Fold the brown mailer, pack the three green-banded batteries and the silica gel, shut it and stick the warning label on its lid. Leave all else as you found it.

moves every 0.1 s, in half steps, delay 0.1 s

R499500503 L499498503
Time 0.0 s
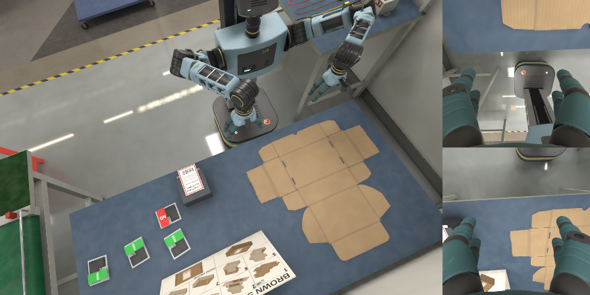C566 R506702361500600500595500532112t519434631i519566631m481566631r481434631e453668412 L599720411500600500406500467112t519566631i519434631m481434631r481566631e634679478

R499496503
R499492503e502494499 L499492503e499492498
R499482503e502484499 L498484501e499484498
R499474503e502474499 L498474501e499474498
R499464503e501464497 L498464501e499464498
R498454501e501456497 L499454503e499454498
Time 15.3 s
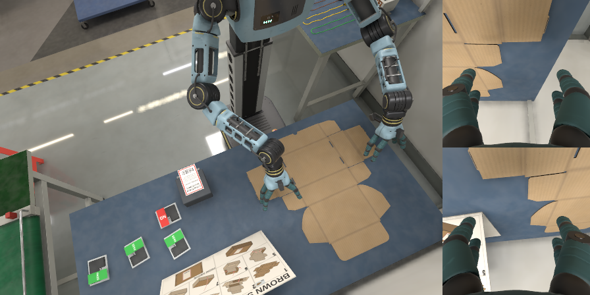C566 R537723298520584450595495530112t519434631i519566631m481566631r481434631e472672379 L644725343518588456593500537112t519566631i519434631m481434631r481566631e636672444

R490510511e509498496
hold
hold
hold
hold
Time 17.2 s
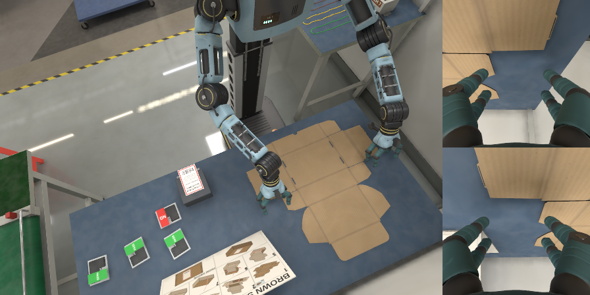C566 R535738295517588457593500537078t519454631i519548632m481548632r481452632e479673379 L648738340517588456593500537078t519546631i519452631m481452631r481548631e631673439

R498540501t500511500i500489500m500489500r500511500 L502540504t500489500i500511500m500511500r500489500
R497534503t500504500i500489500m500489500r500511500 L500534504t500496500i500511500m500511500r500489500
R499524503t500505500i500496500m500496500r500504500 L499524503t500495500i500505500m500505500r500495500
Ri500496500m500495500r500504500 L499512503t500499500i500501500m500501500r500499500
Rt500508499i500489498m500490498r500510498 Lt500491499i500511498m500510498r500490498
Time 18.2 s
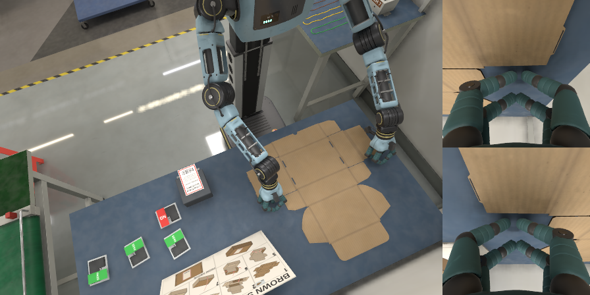C566 R534746294517588456593500537007t518485626i519508625m481507624r481493624e485673379 L649746340517588456593500537005t518514626i519493624m481494624r481506624e627674436

R493492518t501480505i500524507m500524506r500476506 L490492517t501523506i500474508
R490494517t501479504 L494494520t501524504
R491498515t501482502i500513502r500490501 Lt501518502
Ri500509500
Ri500504500 Lt500506500
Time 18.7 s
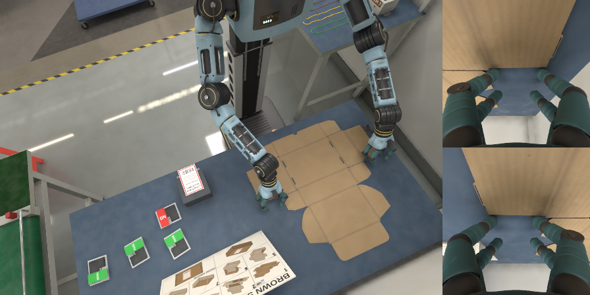C566 R534745296517588456593500538050t519464632i519530631m481530631r481470631e481675380 L647745342517588456593500537053t519538632i519470631m481470631r481530631e629675439

Rt500497500 Lt500502500
Rt500499499i500499500 Lt500499500
R499498503t500501499i500498500 L499498503t500498500
Rt500502499 Lt500496500
Rt500505500 L498498501t500495499
Rt500506500i500498500 Lt500494499
Lt500494499
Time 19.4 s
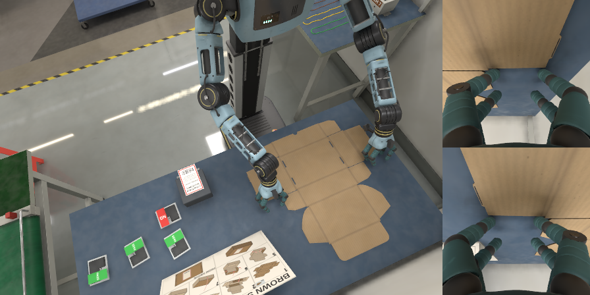C566 R534745297517588457593500538052t519464631i519532631m481531631r481469631e481675380 L647745342517588456593500537052t519537632i519469631m481469631r481531631e629675440

R496498506t500503500 L497498508t500496500
R489500524 L490500526
R479500546 L482500549
R469500570 L472500571
R463500586 L465500585
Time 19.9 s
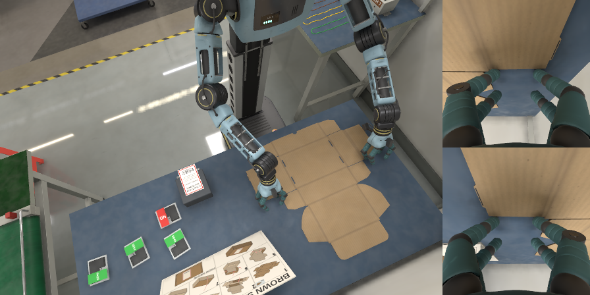C566 R533745299517588456593500537046t519469631i519531631m481531631r481469631e477676382 L646745344517588456593500537046t519531631i519469631m481469631r481531631e630676443

R460500594500500500500 L464500592
R461500596 L462500593
R462502597 L462500593
R462502597 L460502594
R462502597 L461500596
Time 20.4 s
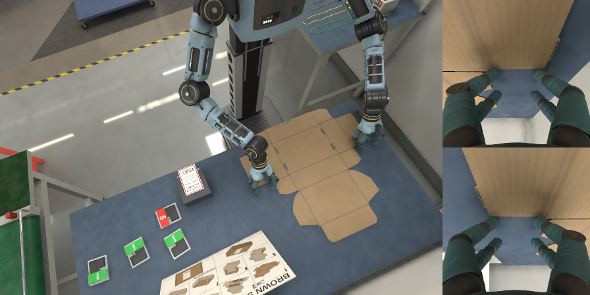C566 R526745315517588456593500537046t519469631i519531631m481531631r481469631e461680390 L640745360518588456593500537047t519531631i519469631m481469631r481531631e637680459

R461500596i500501500 L462500593
R464500588 L465500585
R470500576 L470500572
R481500552 L479502551
R489500529
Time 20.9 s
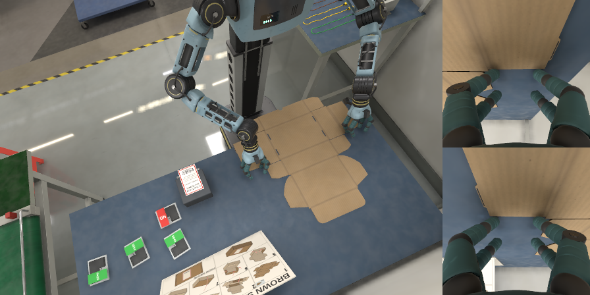C566 R520745331517588456593500537046t519469631i519531631m481531631r481469631e448679398 L634745376517588456593500537046t519531631i519469631m481469631r481531631e640678474

hold
hold
L499500503
hold
R500494504t500497500i500503500m500503500r500497500 L498496501t500508500i500491500m500493500r500507500
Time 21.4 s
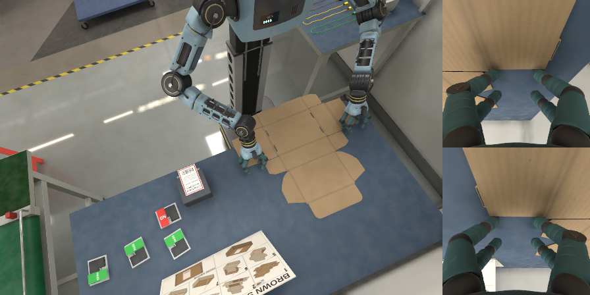C566 R518745335518588456593500537047t519469631i519532631m481531631r481469631e445678399 L632745380517588456593500537046t518531631i519469631m481469631r481531631e641678476

R497474508i500504500 L496476500t500519500i500480500m500484501r500516501
R492452521495496498500 L482456499505500502500t500520499i500478499m500485500r500515500
R475444563489492496500i500502500 L447452503516500506500t500509499i500485499
R457448612482486493500i500500501 L409460511529500511500i500497500
R446456650477480488500i500499500 L378472516537500514500t500497500i500503500
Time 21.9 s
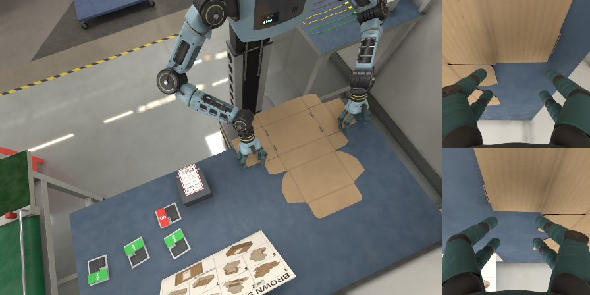C566 R516739340519587454592500539053t519466631i519535631m481534631r481466631e441676401 L628740380516590460593500537084t518549630i519449631m481454631r481546631e642677475

R445466674473476483500 L363480516542500517500
R457480687470470480500 L361488506539502516500t500499501
R473494693467466475500 L366494493537502514500
R488508697466460471500 L374500481532502512500
R498520700464456468500 L381504471526500510500
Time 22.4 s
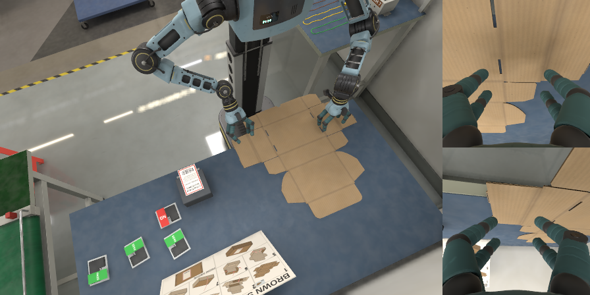C566 R507734372536573442585501553052t519466631i519534631m481534631r481466631e422659413 L603738382507598484593500537079t518547631i519453631m481453631r481547631e633683462

R505528701463454466500e486504583 L384506465524500509500
R514538697463456466500e501532587 L393510464521500508500
R538554678467460464500 L414522472516500506500
R564570651470466467500 L439532481
R590584620476470469500 L465542489503500503500
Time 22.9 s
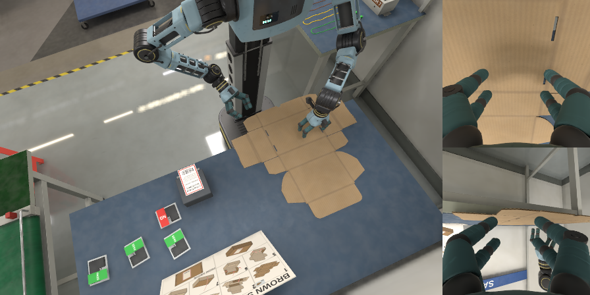C566 R509740403562551440570501572052t519466631i519534631m481534631r481466631e419660429 L583739377502600498593499537079t518547631i519453631m481453631r481547631e618686446

R605590596479476472500 L482544495
R614590572482480473500 L493542499
R617584547483482477500 L496536502
R611566509488486483500 L499524503
R599546477493490490500
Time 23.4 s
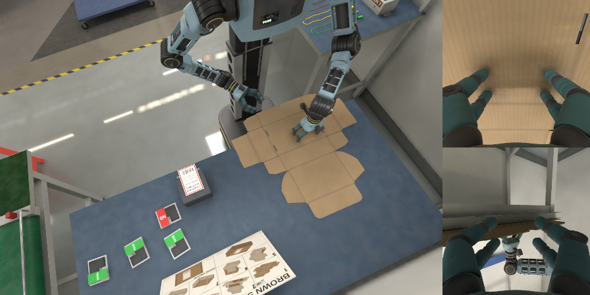C566 R529757421579526444558500582052t519466631i519534631m481534631r481466631e437682440 L579747375500600500593500537079t519548631i519453631m481454631r481547631e613687443

R586520456498496494500 L502516504
R570494454500498500500 Lt500498500i500500501
R545458474505500507500
R524428490510500518500 Lm500499501
R512406493519502529500
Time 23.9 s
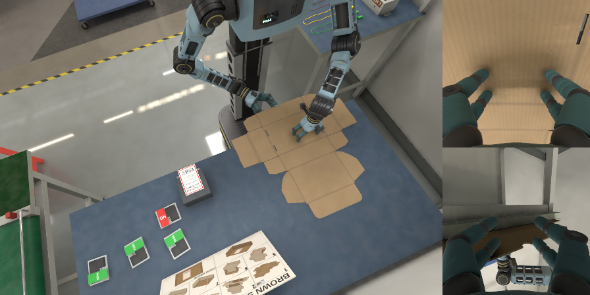C566 R543758415581524446556500583052t519466631i519534631m481534631r481466631e448690438 L578747375500600500593500537079t518548631i519453631m481454631r481547631e613687443

R509400485523500538500 Lt500497501
R513406475525498537500 Lr500500501
R516416467520498531500
R519430463517498525500e488494488 Lm500498501
R524442459519498529500e493516424 Lt500496500m500498500
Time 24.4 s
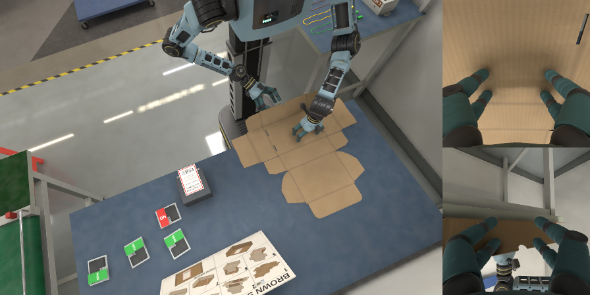C566 R544744413572548450557500582052t519466631i519534631m481534631r481467631e439681453 L578747375500600499593500537079t518548631i519453631m481454631r481547631e613687443

R528456444526498539500
R535470430532496549500r500497500
R538490418536494558500r500496500 Lr500501500
R542508416540492561500r500494501 Lt501497501
R539522424539494559500r500494501
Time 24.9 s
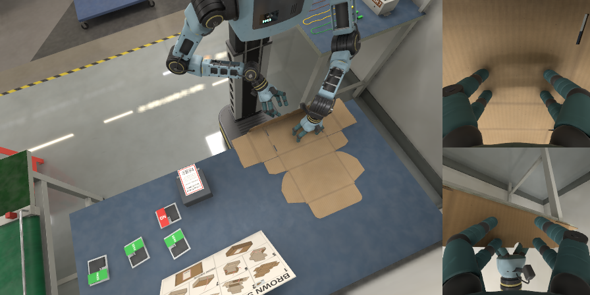C566 R550736399555574461558500582052t519466631i519534631m481534631r481469630e443687436 L579747375500600499593500537077t518546631i519453631m481453631r481547631e613687443

R534528437536494552500r500494501 Lt500498501
R524524459525496537500r500494501
Lt500498501
hold
Rr500492502
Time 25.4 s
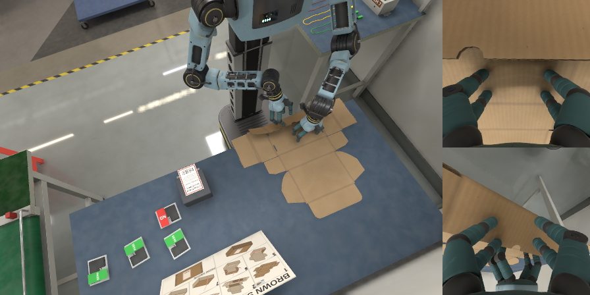C566 R554739392535591477556500583052t519466631i519534631m481534631r481469630e461695421 L578747375501600499593500537078t518547631i519453631m481453631r481547631e613687443

Rr500491502
Rr500490502
Rr500489502
Lt501497500
Rr500488503 Lm500498499
Rr500487503 Lt502497500
Lm500499500
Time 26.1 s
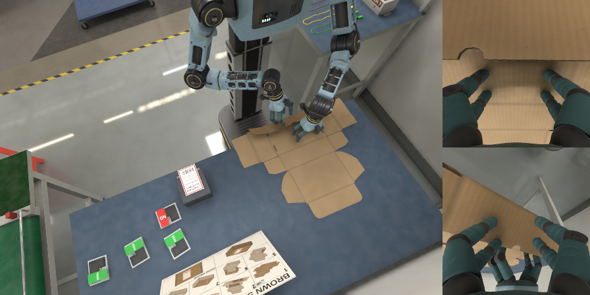C566 R554739392534591477556500583052t519466631i519534631m481534631r481469630e462695421 L578747375500600499593500537077t518546631i519453631m481452631r481547631e613687443

Rr500486503 Lt501498500m500501500
Lr500499500
Rr500486502 Lt500499501
Rr500485502
Lt500500501
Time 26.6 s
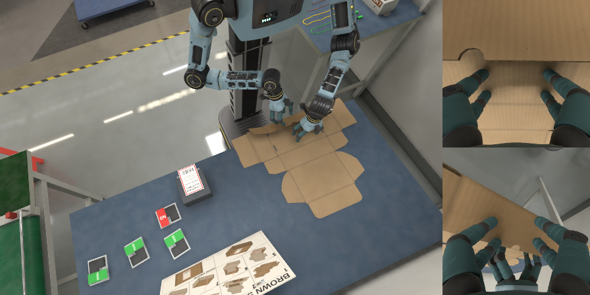C566 R554739392534591477556500583052t519466631i519534631m481534631r481468631e462695421 L578747375500600499593500537077t519546631i519453631m481452631r481547631e613687443

Rr500484502
Rr500484501
hold
Rr500483501 Li500499501
hold
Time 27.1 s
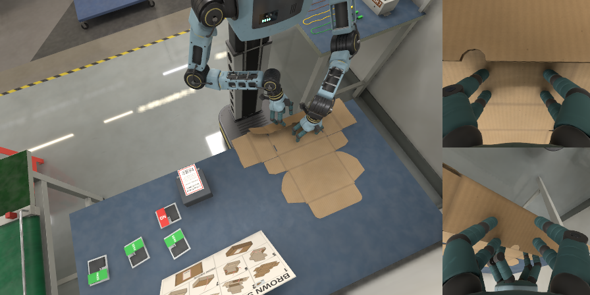C566 R554739392534591477556500583052t519466631i519534631m481534631r481467631e462695421 L578747375500600500593500537077t519546631i519453631m481452631r481547631e613687443

Lt500501500
Rr500483500
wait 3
Rr500483500
hold
Lt500502500i500499500
hold
Lr500501500
hold
Rr500482500
Lt500502500
Li500498500
hold
hold
Lr500500499
Lt500503500
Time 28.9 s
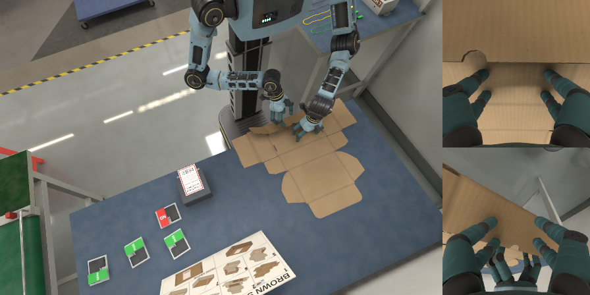C566 R554739392534591477556500583052t519466631i519534631m481534631r481466631e462695421 L578747375500600499593500537077t519546631i519453631m481452631r481547631e613687443

Li500498501
Lr500500501
Lr500500501
Rr500481500
Li500497500
R503506486r500481499
R503484486
R503456486
R502426488502500504500
R499406494r500493500 Lt499503501
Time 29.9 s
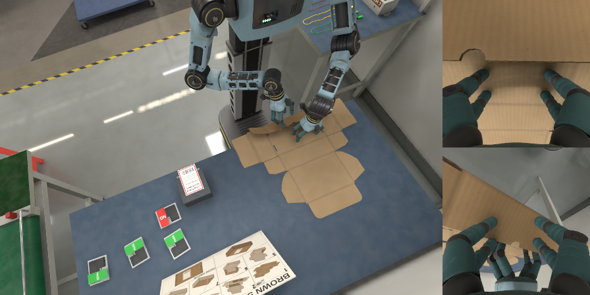C566 R555736391534591478555500583052t519466631i519534631m481534631r481458631e462695420 L578747375500600500593500537077t519547631i519453631m481452631r481547631e613687443

R498406496r500511501e525502483
R499422498r500515501
R499450498r500514500
Li500496501
L505516502498502501500t499503500
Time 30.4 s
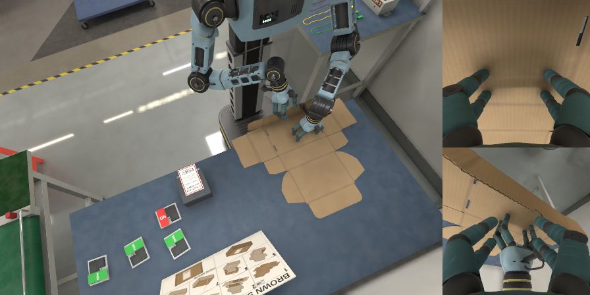C566 R554720390533592478555500583052t519466631i519534631m481534631r481462632e466695417 L578747375500600500593500537077t519547632i519454631m481452631r481547631e613687443

hold
Lt500502499i500500501m500503500r500498500
Lt500497500i500507500m500509501r500493500
Lt500492500i500513499m500514500r500487500
Lt500491500i500514499m500513500r500486500
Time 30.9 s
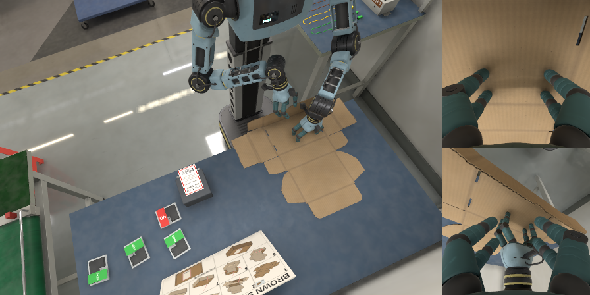C566 R554719390533592478555500583052t519466631i519534631m481534631r481465631e467695416 L578747375500600500593500537078t518547631i519453632m481455631r481547631e613687443

R503502497 Lt500493500i500510500m500508500r500490500
Lt500497500i500502500m500501500r500497500
R503502497 Lt500499501i500499501m500499501r500500501
Lt500500501i500498501m500497501r500501501
Li500497501r500502501
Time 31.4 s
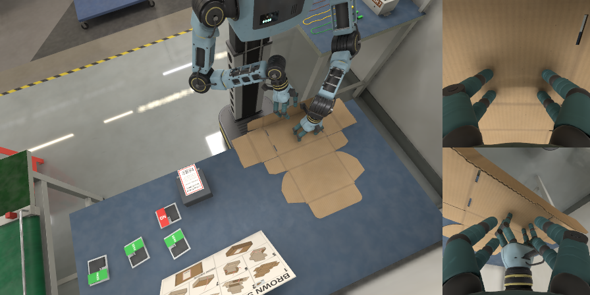C566 R555719390533592478555500583052t519466631i519534631m481534631r481465631e467695416 L578747375500600500593500536068t519544631i519459631m481460631r481542631e613687443

Lt500501500m500496500
Li500496500r500503500
Lt500502500m500495500
R501502493500490504500t500489500i500511500m500511500r500490500 Li500495500
R500506480501470513500t500477500i500523500m500523500r500478500 Lr500503500
R501510467503450523500t500476500i500525500m500525500r500476500
R499514457505434531500 Lr500504500
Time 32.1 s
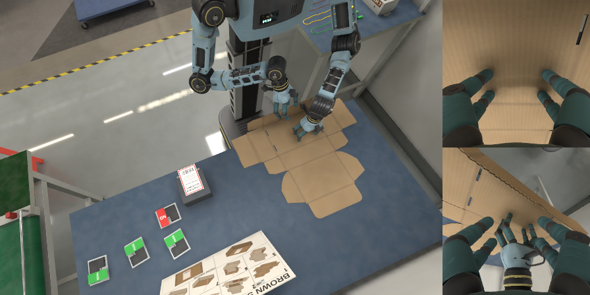C566 R555720389532593479551501586071t519455632i519543632m481543632r481457632e467695415 L578747375500600500593500536069t519544631i519460631m481458631r481542631e613687443

R501514452504424535500 L503506501
R500514450504418535500 L503484503
R502516449504418535500e546466425 L517460504494502502500
R501518452504418535500e549464433 L544434505484506509500m500497500
R502534460504424533500e547468447 L583428510469512520500t500501500i500497500m500497500r500502500
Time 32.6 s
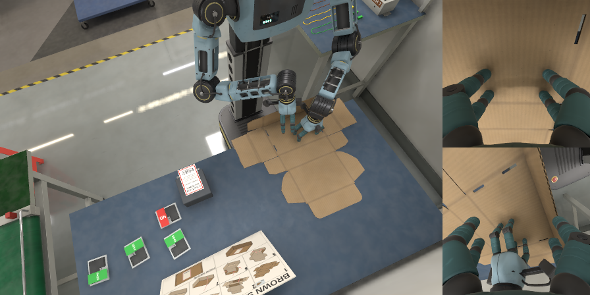C566 R554723380517598494505505600104t519440631i519560631m481560631r481440631e473690399 L579746375500600500593500536074t519545631i519456631m481456631r481545631e614687443

R505562472501436528500e541478465 L629440516454518531500
R510586483500454520500 L658454518446520541500t500501500
R512600493 L671464517442520552500
R509594500500488504500 L660468511446518561500
R504580505 L639470505454510570500
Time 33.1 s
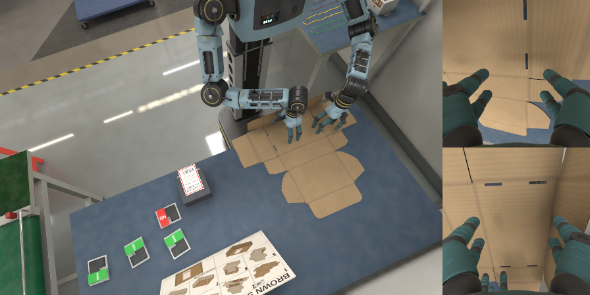C566 R555735375500600500465500594104t519440631i519560631m481560631r481440631e481686393 L600735377478594475593528523077t519546631i519453631m481453631r481547631e634683464

R498562505 L616474495466504576500
R497552503 L594478492474500581500
R495538504495500498500 L577482491479500583500
R496522506487500495500 L561484491484500579500
R495506509476500491500 L542486492487500565500
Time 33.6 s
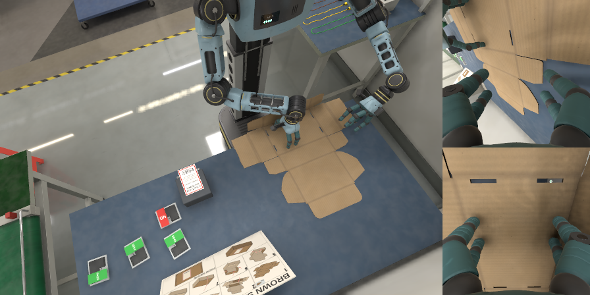C566 R556747375500600500463500593104t519440631i519560631m481560631r481440631e482688395 L621731376439569460572569509078t519547631i519453631m481453631r481547631e639680471

R494502511465500485500 L524490494492500543500
R494502511460500483500m500499500
R494502511461500484500r500499500
R493504509468500488500
R496508506478500490500
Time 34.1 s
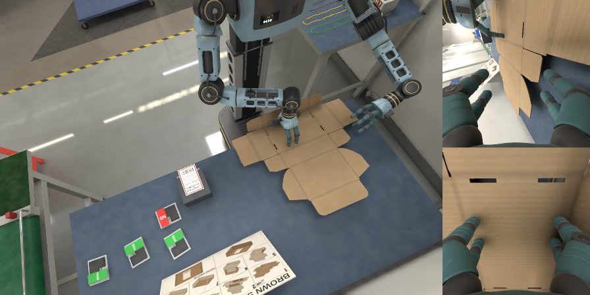C566 R556746376506599484464517592105t519440631i519561631m481561631r481440631e476689397 L627729375420541457544590504078t519547631i519453631m481453631r481547631e636681462

hold
Rm500500501
hold
Rt499501500
hold
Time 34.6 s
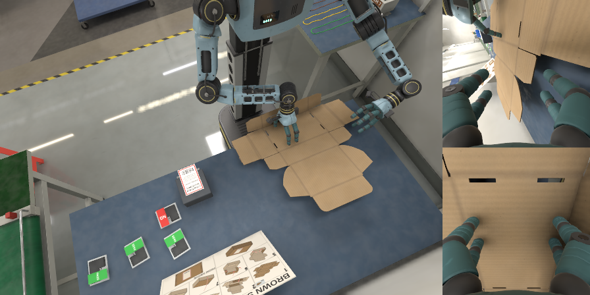C566 R556745376510596475464527589105t519439631i519560631m481560631r481439631e474689398 L627729375420541457544590504078t519547631i519453631m481453631r481547631e636681461

Rr500501500
Rt500501500
L500500500
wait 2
Ri500500501
hold
Rt500501500
hold
L497502497
L478506490
L454512481
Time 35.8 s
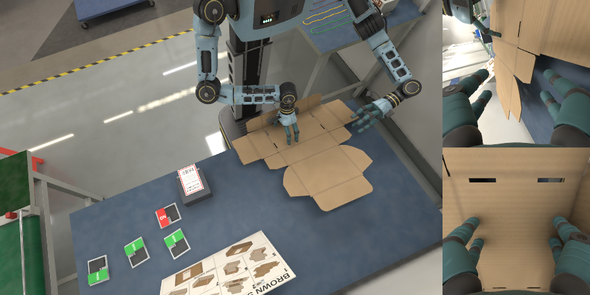C566 R556745376510596475464527589104t519440631i519560631m481560631r481440631e474689398 L627729375420541457544590504078t519547631i519453631m481453631r481547631e636681461

Rt500502501r500501501 L427520473
L409524466497500499500
R497514499500502500500 L397522464492502497500
R499516498503502501500 L395516465483504492500
R499518498508502503500 L403504472472508486500
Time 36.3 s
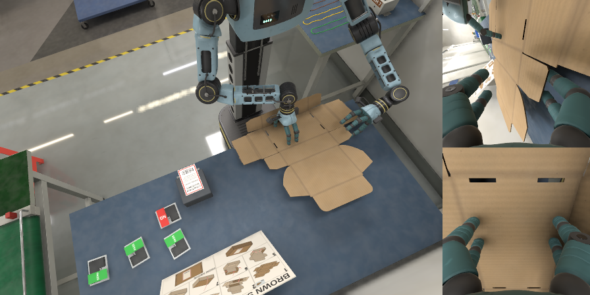C566 R556745376510596475464527589104t519440631i519560631m481560631r481439631e474689398 L615732370420541457544590503078t519547631i519453631m481453631r481547631e631684460

R499518498510500502500i500500499 L412492479461512480500
R499518498511500504500r500501500 L428488490454516474500
R499518498511502504500t499501501 L443488499450518471500
R499518498511502504500m500500499 L460492509451522469500
R499518498511500504500 L470494515453524468500r500491501
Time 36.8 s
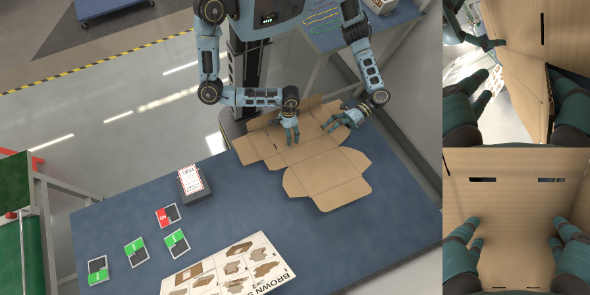C566 R556745376507598482464519591104t519440631i519560631m481560631r481439631e476689397 L601732366422541453554583483080t519549631i519453631m481453631r481553630e626688464

R500518500513500505500 L476500519454526465500t500494500r500486502
R500520500515498504500i500501501r500503501 L481502521456526465500t500492501r500482503
R500520500516498506500m500501501 L484506522459526461500t500491501r500478504
R500522500517498508500 L484510524460526458500t500491501r500475504
R498524501517498508500r500504501 L484514524463524455500t500491500r500472503
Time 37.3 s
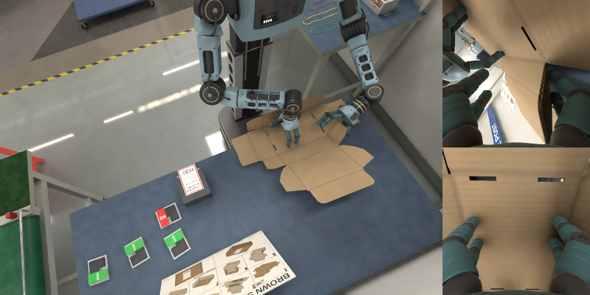C566 R556746375504599490465511593105t519439631i519560631m481560630r481438631e479688396 L597733370425545451566556450082t519551631i519453631m481453631r481561628e626690469

R499524503517498508500 L484516524464522452500t500491500r500470503
R499522503513496505500m500502500 L484518524467518449500r500469502
R498520505r500504501 L483520525468514446500r500468501e512492543
Rt498503500 L483522525468508446500r500467501
Rr500504501 L481520526467504449500t500498500r500467500
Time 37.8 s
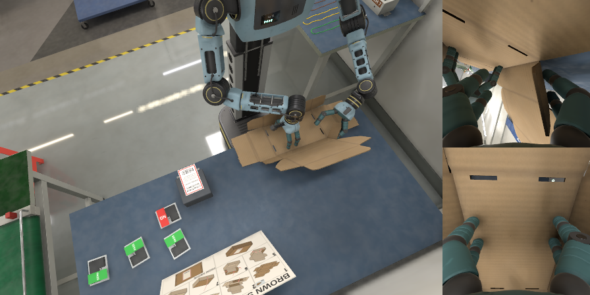C566 R556747374500600498465502594105t519439631i519561631m481560631r481439631e482687395 L597737374437556447573520434075t519544631i519453631m481453631r481555630e627689478

Ri500499499 L475516528468498457500r500468500
L477514532473494468500t499501501r500476498
Ri500498500m500500501 L482508528480494480500t499503501r500486498
Rt500502501r500502502 L486506519t500503500r500491499
Rt500501501i500498501m500498501 Lt500503500r500493499
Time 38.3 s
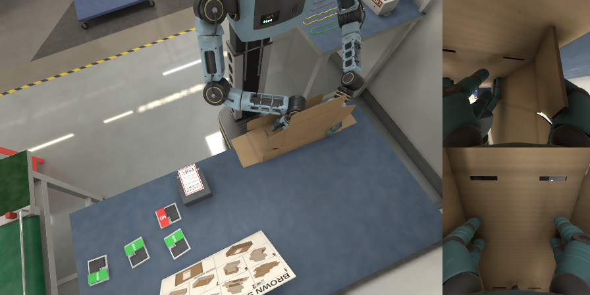C566 R556747375500600499463501593105t518441631i519562630m481562631r481441631e482687395 L595740378452560436575490435073t518542631i519453631m481453631r481534631e626688488

Rm500497501 Lt500503500r500494500
Rt501500500i500497501m500496501r500501501 Lt500502500r500496500
L493504505r500497500
Rm500495501r500501500 Lr500499501
Rt501500500r500500499 Lr500500501
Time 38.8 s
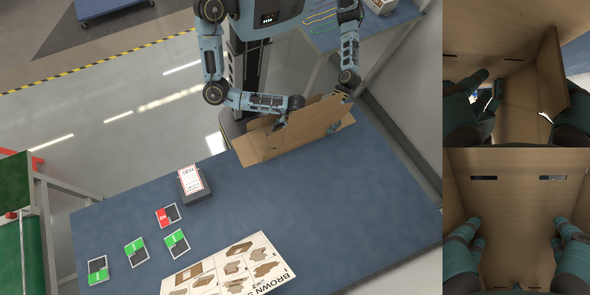C566 R556747375501600499463501593104t518441631i519561630m481563631r481441632e482687395 L594740379454559433575486436078t518547631i519453631m481453631r481537631e626688489

Ri500497502m500495502r500499500 L493504503r500501501
Rt501499500m500494502 L492506501r500501500
Rt500499500i500496502 L492510501t501499500r500502500
Rm500494502 L492516501r500502500
Rm500494502 L492522501502498499500r500502500
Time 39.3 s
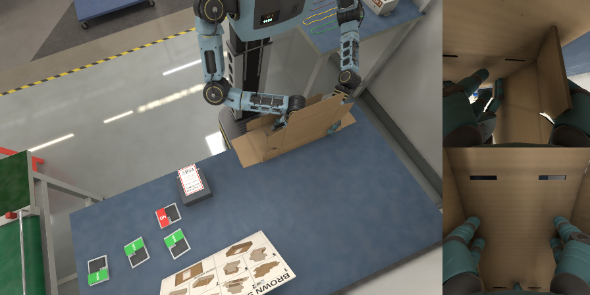C566 R556747375500600500463500593105t519440631i519561631m481562631r481440631e482687395 L594741379454559434575485435079t519548631i519453631m481453631r481542632e626688489

L492528501t500498500r500503499
R497506499m500494501 L491530500t500497500
R497496499m500494501 L491530500r500502499
R497484499m500494501 Lt500496501r500502500
R497474497500504500500 L490528502r500502500
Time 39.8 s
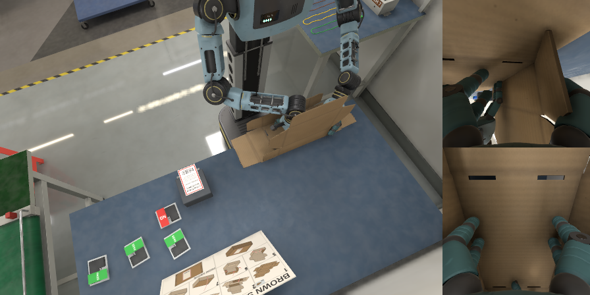C566 R556747376500600500463500593104t519439631i519559632m481558632r481440632e482687395 L595742379456561434575484435080t519548630i519453631m481453631r481546631e626688488

R499504498500500500500i500499500m500499500 L499500498500500500500t499496501
R501512497i500502499m500504499r500500499 Li500501500
hold
hold
Rm500503500 Lr500499500
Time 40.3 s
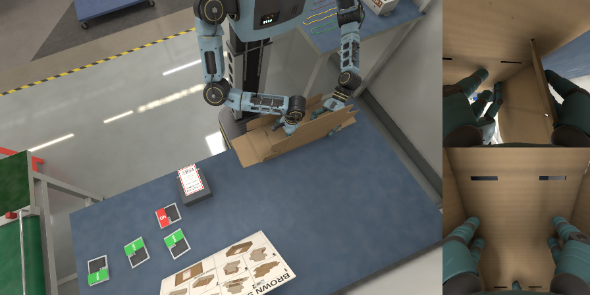C566 R556747375500600500463500593104t519440631i519560631m481558631r481440631e482687394 L595742378456562435574484435076t518545631i519452631m481453631r481548631e626688488

Ri500501500m500502500r500499500
Rm500502500 Lr500498500
Lt500501500
Lt501501500r500498500
R497504503 L495500504t501502500r500498500
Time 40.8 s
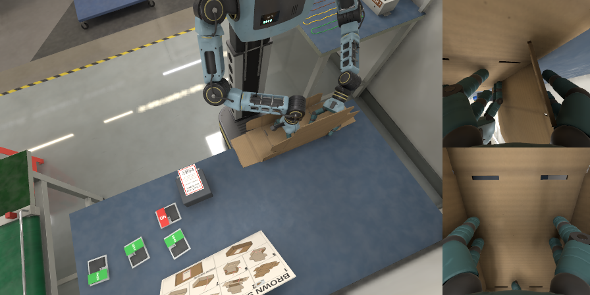C566 R556747375500600500463500593105t519440631i519561631m481561631r481440631e482687394 L595742378456561434575484435076t518545631i519453631m481453631r481548631e626688488

R496508506 L489496514498498505500
R494512507500502500500m500500499 L484498518496496506500r500498500
Ri500499499 L485504515t500501500
L489510509r500497501
Rt500501500i500499500m500499500 L493514503r500496501
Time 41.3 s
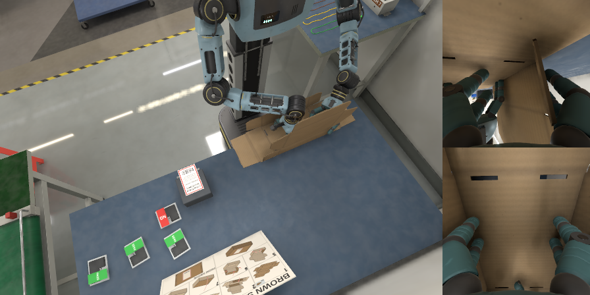C566 R556747376500600500463500593105t518439631i519561631m481561631r481439631e482687395 L594742380455559433576485437078t519547631i519453631m481453631r481549630e626688490

L496516500r500495501
Rt500502500r500502501 L497518497r500494501
L498520496i500499501r500493501
Rm500500501 Lt499500500i500499501
Rt500502501 L497518497t499500499
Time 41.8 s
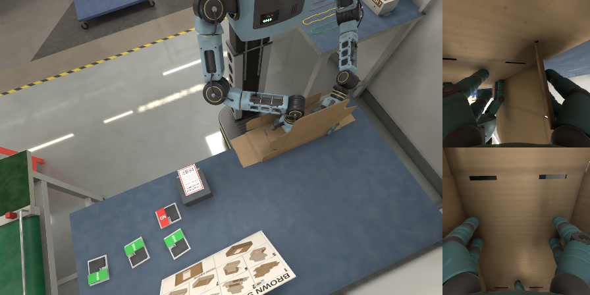C566 R556747376500600500463500593104t518439630i519560631m481560631r481438631e482687395 L593742380455559433576487437078t519547631i519453630m481453631r481548631e626688490

Rt500502501r500503501
hold
Li500499502r500495500
Rr500504501
Rt500503501i500501501 Lt500500501
hold
R496506502r500504501
R496498502 Lt501500500
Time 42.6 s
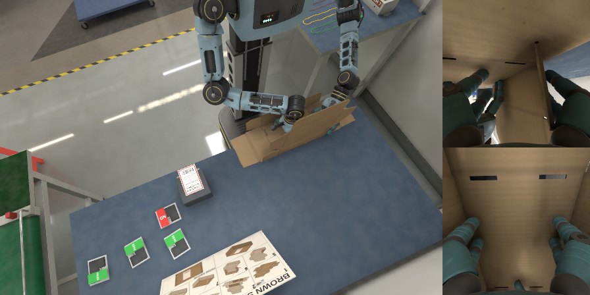C566 R556747376500600500463500593104t518440631i519560632m481561631r481439631e482687395 L594742380454559434576488436078t518547631i519453631m481453631r481546631e626688489

R496488502
R498476501
R490470498499512498500t501500500i500501499r500501500 Lr500497501
R471474489501534497500t500498500r500498500
R451482482501558497500i500500499
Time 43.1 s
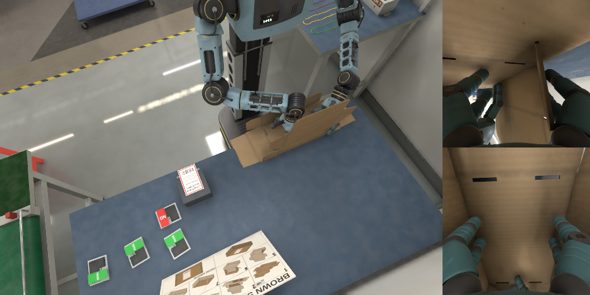C566 R555745376500600500464500593103t519442632i519561632m481560631r481442632e481687394 L594742380454559434576489436078t519547631i519453631m481453631r481546631e626688489

R435486476502578499500 Lr500497500
R426488471502588499500
R422490471502594499500
R418494468502596499500t500500499e444510537 Lt499499500
R418496466502598499500 Lr500497500
